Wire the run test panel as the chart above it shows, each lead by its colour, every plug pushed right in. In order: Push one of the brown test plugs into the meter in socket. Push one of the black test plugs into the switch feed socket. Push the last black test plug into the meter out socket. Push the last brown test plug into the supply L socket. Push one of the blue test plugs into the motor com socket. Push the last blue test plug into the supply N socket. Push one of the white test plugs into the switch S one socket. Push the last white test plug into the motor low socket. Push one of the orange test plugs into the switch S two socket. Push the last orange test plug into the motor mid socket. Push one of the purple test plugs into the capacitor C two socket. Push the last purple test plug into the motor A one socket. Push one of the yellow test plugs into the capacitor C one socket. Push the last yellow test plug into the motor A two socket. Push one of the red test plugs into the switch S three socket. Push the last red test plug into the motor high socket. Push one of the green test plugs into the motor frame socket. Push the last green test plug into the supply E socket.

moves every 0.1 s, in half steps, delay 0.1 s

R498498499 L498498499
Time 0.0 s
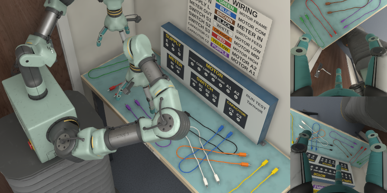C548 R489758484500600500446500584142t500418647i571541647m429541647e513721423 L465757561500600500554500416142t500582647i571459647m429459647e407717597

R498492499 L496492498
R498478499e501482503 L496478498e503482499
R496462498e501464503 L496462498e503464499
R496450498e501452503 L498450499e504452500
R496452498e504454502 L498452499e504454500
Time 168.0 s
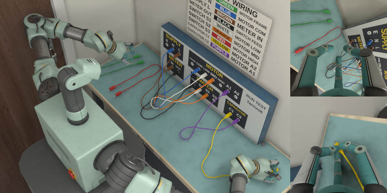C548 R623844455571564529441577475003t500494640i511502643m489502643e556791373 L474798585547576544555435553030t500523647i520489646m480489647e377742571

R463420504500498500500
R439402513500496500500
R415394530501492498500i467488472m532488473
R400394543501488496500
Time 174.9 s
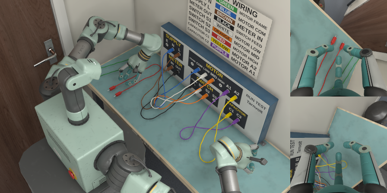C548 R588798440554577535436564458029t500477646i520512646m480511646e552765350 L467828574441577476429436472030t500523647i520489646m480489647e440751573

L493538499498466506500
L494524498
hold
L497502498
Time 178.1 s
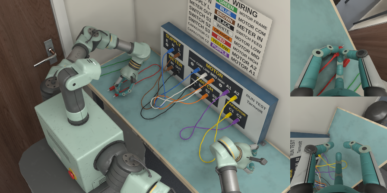C548 R588798440554577535436564458029t500477646i520512646m480511646e552765350 L458844569448576460440435454004t500508641i511499644m489499644e431763575

Lt500482489i465513470m535513470
hold
hold
hold
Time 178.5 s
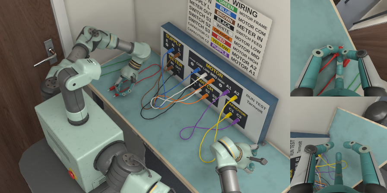C548 R588798440554577535436564458029t500477646i520512646m480511646e552765350 L458844569448575460440434454003t500507641i511498644m489498644e431763575

L502478491
L509454482501502498500
L526428457502516494500t500484490i464513469m536513469
L542416434503532492500
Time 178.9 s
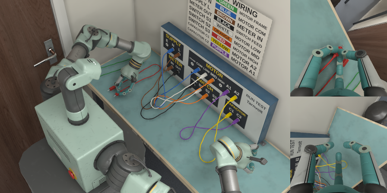C548 R588798441554577535436564458029t500477646i520512646m480511646e552765350 L460840567448576461439435455003t500506641i511498644m489498644e431759575

L555418418506552489500
L560430412508566486500
L561444416508576483500t500486491i464513468m537513468
L560456420504580482500
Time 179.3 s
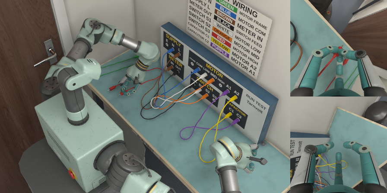C548 R588798440554577535436564458029t500477646i520512646m480511646e552765350 L469828555444581482423441474003t500506641i511498644m489498644e438750573

L560464425501582483500
L559470429500582484500e573490469
L558474433498582486500t500487492i463513467m537513467e573500466
L560478438497582488500
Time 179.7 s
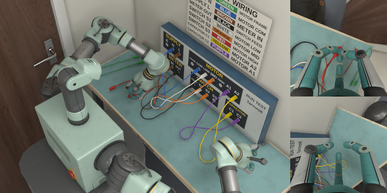C548 R588798440554577535436564458029t500477646i520512646m480511646e552764350 L479824544449586507415449511003t500506641i511498644m489498644e449747569

L560484440497582490500
L560486443498582493500t500488492i462513466m538512466
L559488448498582496500
L561490449498582499500
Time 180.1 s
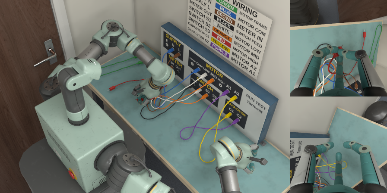C548 R588798440554577535436564458029t500477646i520512646m480511646e552765350 L489821536460588526426452548003t500506641i511498644m489498644e460747562

L563494453500582500500t500489493i462513465e560522456
Re502504504 L566496455503584502500e557528453
L565498460506584502500e556534455
L568496462510582503500e553532455
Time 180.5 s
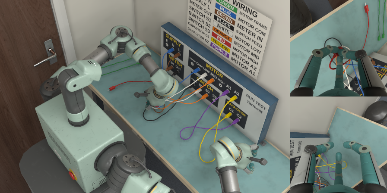C548 R588798440554577535436564458029t500477646i520512646m480511646e552765350 L500821529475587542455451575003t500506641i511498644m489498644e470750555

L569500465513582503500t500490494i462512465m538512465
L569504468515582504500
L572504473517582501500e533536465
L574506477520580501500e526540470
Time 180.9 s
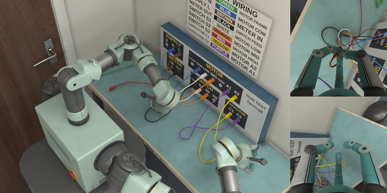C548 R588798440554577535436564458029t500477646i520512646m480511646e552765350 L512821524495583555492445583003t500506641i511498644m489498644e476756549

L575510483522580497500t500491495e519540476
L577512487524580496500
L580514492525580491500
L585516499524580489500
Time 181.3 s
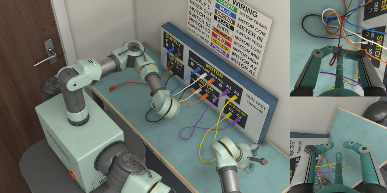C548 R588798440554577535436564458029t500477646i520512646m480511646e552765350 L525823522522576561526435572003t500506642i511498644m489498644e478763546

L591518508522578485500t500492496i461511465m539511464e447630519
L596520520522576482500e439614523
L610522536519564482500e453568521
L620524549517552485500m538511466
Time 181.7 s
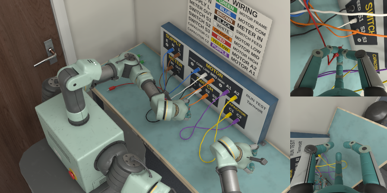C548 R588798440554577535436564458029t500477646i520512646m480511646e552765350 L542827524551567554546426549003t500506642i511498644m489498644e471781549

L616518553511534489500t500493496
L599514553m539511465
L566506539m539511464
L536500526i461510465
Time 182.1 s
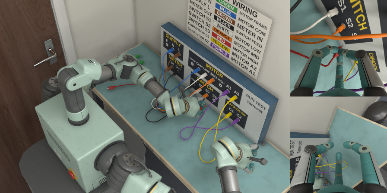C548 R588798440554577535436564458029t500477646i520512646m480511646e552765350 L559830531561562550549422538003t500506642i511498644m489498644e471780548

L513498513t500494497m539510465
hold
hold
hold
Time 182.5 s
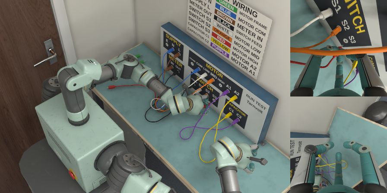C548 R588798440554577535436564458029t500477646i520512646m480511646e552765350 L561830533561562549549421538003t500507642i511498644m489497644e471780548

L507498508500500497500t500495498
L513498516
L516498518
L515498517
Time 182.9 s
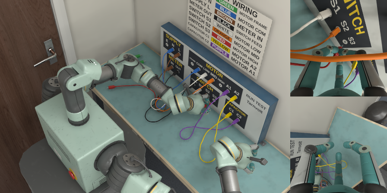C548 R588798440554577535436564458029t500477646i520512646m480511646e552765350 L562830535562561549548421538003t500507642i511498644m489498644e472780548

L513498513501500498500t500495498
L510498510
L508498509t500496498
L507496508m539510464
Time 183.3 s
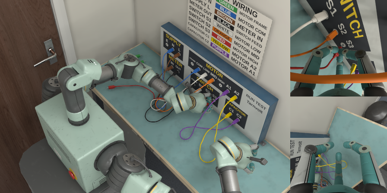C548 R588798440554577535436564458029t500477646i520512646m480511646e552765350 L565830536562561550547421538003t500507642i511498644m489497644e472779548

hold
Li460509464
Lt500497499
hold
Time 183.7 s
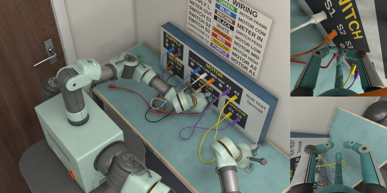C548 R588798440554577535436564458029t500477646i520512646m480511646e552765350 L565830537562561549548421538003t500507642i511497644m489497644e472779548

Lm540509464
hold
L500498503t500498500
L503498505
L508498509
L513498513
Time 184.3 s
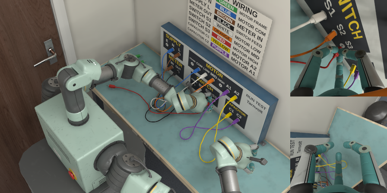C548 R588798440554577535436564458029t500477646i520512646m480511646e552765350 L565830537562561549547421538003t500507643i511497644m489497644e473779548

L516498515
L516496518
L518498519
L516498518
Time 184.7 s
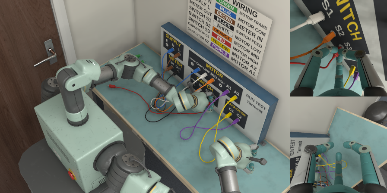C548 R588798440554576535436565458029t500477646i520512646m480511646e552765351 L567830538562561549548421538003t500506642i511496644m489496644e473779547

Lt500482486i466517471m533517471
hold
hold
Lt500484488
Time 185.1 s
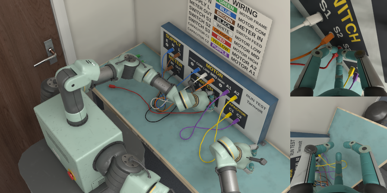C548 R588798440554576535436564458029t500477646i520512646m480511646e552765351 L568830539562561549548421538002t500504640i512496644m489497644e474779547

hold
Lt500488492i473513480m526513480
L501500506t500496498i490505495m510505495
L494500501t500501500i500499500m500499500
L490500497t500502500i501499500m499499500
L485496493t500501500i499500500m501500500
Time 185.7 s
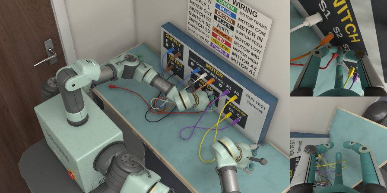C548 R588798440554577535436564458029t500477646i520512646m480511646e552765351 L568830539562561550547420538005t500505640i514496645m488496645e473779547

L466478481t500501500i500499500m500499500
L442456470498498499500t500503500i501498500m498498500
L412428463497488500500i502498499
L388412465496476505500t500503501i502498500m498498500e487470523
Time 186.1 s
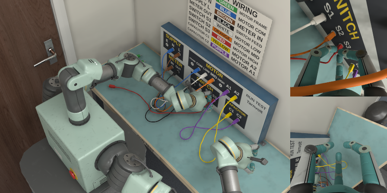C548 R588798440554577535436564458029t500477646i520512646m480511646e552765350 L561825535562561550547421539009t500508640i514495645m486495645e471778550

L376410476494460508500t500507504i502497501m498497501e500462513
L373414489493448509500t500509505i502497502m497496502e511446506
L374426502490436510500t500509504i502497501e520408503
Re502504504 L375432513487428510500e526348500
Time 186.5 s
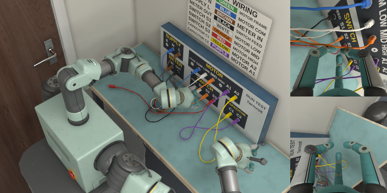C548 R588798440554577535436564458029t500477646i520512646m480511646e552765350 L541813532546566560539425553020t500517645i517492646m483492646e471770552

L373440525488422508500t500503501i501498500m499498500
L373448535487416507500t500502501
L372456542488414506500
L377464546489414504500
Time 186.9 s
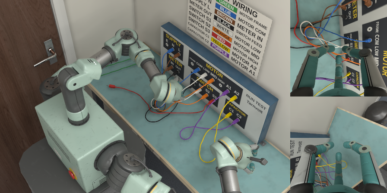C548 R588798440554577535436564458029t500477646i520512646m480511646e552765350 L521805537517572568516430570024t500520646i518490646m483490646e472744552

L381474551493414502500
L385482555494414501500e464426510
L387490559497414500500e462450516
L388496561499414502500e456464524
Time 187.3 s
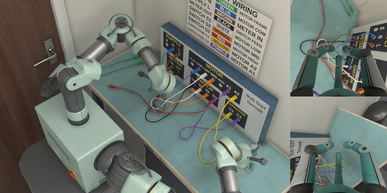C548 R588798440554577535436564458029t500477646i520512646m480511646e552765350 L503802545486574566483433572024t500520646i518490646m482490646e467730553

L389504566503416502500e455478528
L390512571505416504500e451490533
L392524575506418505500e449510539
L394536579507418508500e449524541
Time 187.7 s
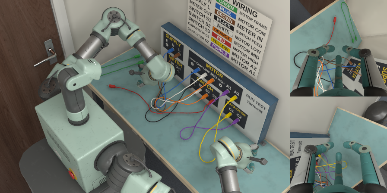C548 R588798440554577535436564458029t500477646i520512646m480511646e552765350 L485804556457572554454431556024t500520646i518490646m482490646e459727559

L395554585507420511500e452544544
L399574589508420512500e455562544
L412596589507428511500
L426618584507436511500
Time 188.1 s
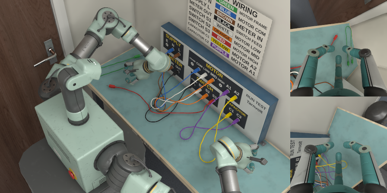C548 R588798440554577535436564458029t500477646i520512646m480511646e552765350 L469814568434568532439426530024t500520646i518490646m482490646e451735566

L448622569504456508500e483622525
L467614551
L484584530502490501500
L493550515
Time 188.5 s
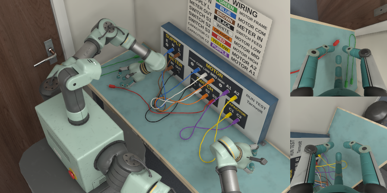C548 R588798440554577535436564458029t500477646i520512646m480511646e552765350 L462833578426564519438423517024t500520646i518490646m482490646e449752569

hold
hold
L497500500
hold
hold
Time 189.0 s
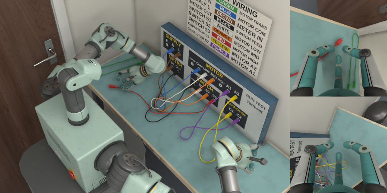C548 R588798440554577535436564458029t500477646i520512646m480511646e552765350 L462836578426565519438424516024t500520646i518490646m482490646e449755569

hold
L476504504500502500500t500503500i502499500m498499500
L455512508500504500500
L439522513498506499500
L436530513500506497500
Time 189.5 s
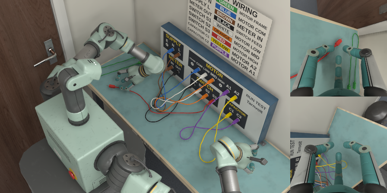C548 R588798440554577535436564458029t500477646i520512646m480511646e552765350 L459837579426564520438424517028t500522646i519489646m481489646e445755571

L447536512e455536515
L460538509e461546510
L476530504500502500500e475544506
Lt500496500i497501500m503502500e492530501
